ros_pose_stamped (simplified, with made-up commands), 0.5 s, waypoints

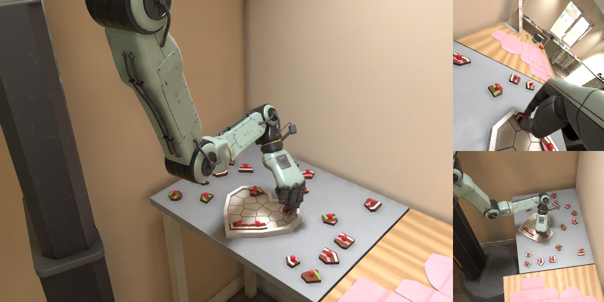R 494 123 869, 0 0 -100, 2 -100 0, 0, tips 20 44 149, 21 71 150, 8 54 76, -13 52 67. Camera -115 -803 1719, 35 78 -52, 90 -43 -4
pose: {position: {x: 0.4943, y: 0.1233, z: 0.8689}, orientation: {x: 1.000, y: 0.012, z: 0.000, w: 0.001}}
gripper: {position: 0.0000}
thumb: {thumb_x: 0.0198, thumb_y: 0.0438, thumb_z: 0.1486}
index: {index_x: 0.0214, index_y: 0.0710, index_z: 0.1496}
middle: {middle_x: 0.0082, middle_y: 0.0542, middle_z: 0.0760}
ring: {ring_x: -0.0134, ring_y: 0.0518, ring_z: 0.0675}

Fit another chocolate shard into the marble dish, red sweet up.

pose: {position: {x: 0.4973, y: 0.1225, z: 0.8472}, orientation: {x: 1.000, y: 0.016, z: 0.002, w: -0.002}}
thumb: {thumb_x: 0.0211, thumb_y: 0.0518, thumb_z: 0.1464}
index: {index_x: 0.0226, index_y: 0.0629, index_z: 0.1472}
middle: {middle_x: 0.0082, middle_y: 0.0542, middle_z: 0.0758}
ring: {ring_x: -0.0134, ring_y: 0.0519, ring_z: 0.0675}
